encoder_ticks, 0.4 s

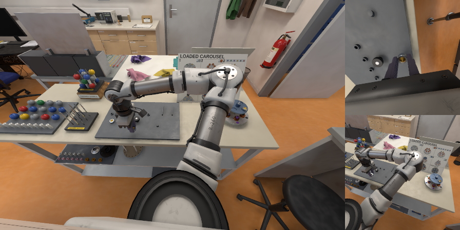R joints 27 108 -91 123 -76 80 2, 567 234 63, 0 0 -100, -100 -5 0, 25. Torso joints 614. Base. Camera 248 7 543, 66 5 -75, 8 -100 0
2353,3271,1013,3450,1184,2954,2072,25,614,0,0,2048

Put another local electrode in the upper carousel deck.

2534,3279,1080,3467,1223,3001,1905,0,614,0,0,2048
